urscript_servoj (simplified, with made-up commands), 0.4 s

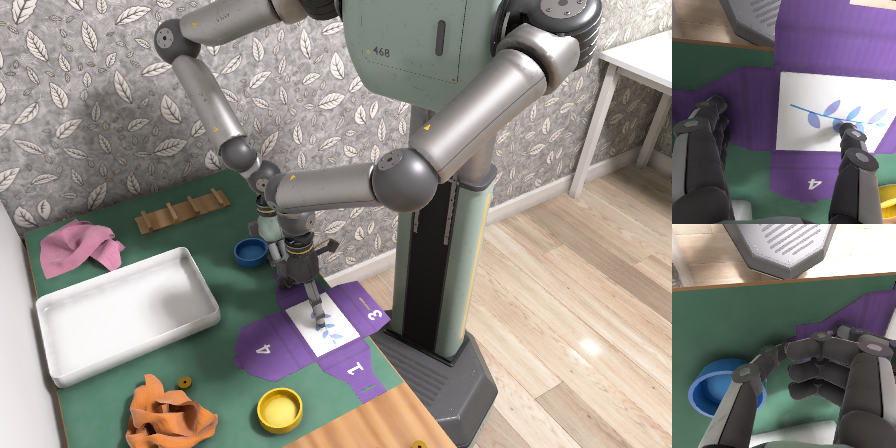R joints 53 60 -113 117 -33 -36 62, 277 -242 776, 6 12 -99, 41 90 14, 0, tips 0 1 144, 23 11 108, 0 12 109, -23 11 108. L joints 63 -13 -116 73 -66 -21 64, 343 -113 780, 3 4 -100, 41 91 5, 126, tips 0 76 145, 23 -74 146, 0 -74 147, -23 -74 147. Torso joints 860. Base. Camera 982 449 1705, -62 -45 -64, -58 82 -2
right: servoj([0.9271, 1.0482, -1.9808, 2.0486, -0.5832, -0.6335, 1.0869])
right: rq_move(255)
right: set_thumb([0.000, 0.001, 0.144])
right: set_index([0.023, 0.011, 0.108])
right: set_middle([0.000, 0.012, 0.109])
right: set_ring([-0.023, 0.011, 0.108])
left: servoj([1.1028, -0.2294, -2.0232, 1.2681, -1.1528, -0.3677, 1.1145])
left: rq_move(0)
left: set_thumb([0.000, 0.076, 0.145])
left: set_index([0.023, -0.074, 0.146])
left: set_middle([0.000, -0.074, 0.147])
left: set_ring([-0.023, -0.074, 0.147])
set_torso([0.860])
set_base([0.000, 0.000, 0.0000])

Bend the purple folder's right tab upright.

right: servoj([0.9344, 1.0333, -1.9699, 2.0543, -0.6116, -0.6371, 1.1159])
right: set_thumb([0.000, -0.001, 0.145])
right: set_index([0.023, 0.011, 0.109])
left: servoj([1.0881, -0.2666, -2.0434, 1.2227, -1.1755, -0.3788, 1.1303])
left: set_index([0.023, -0.073, 0.147])
left: set_middle([0.000, -0.072, 0.148])
left: set_ring([-0.023, -0.075, 0.146])
set_torso([0.859])
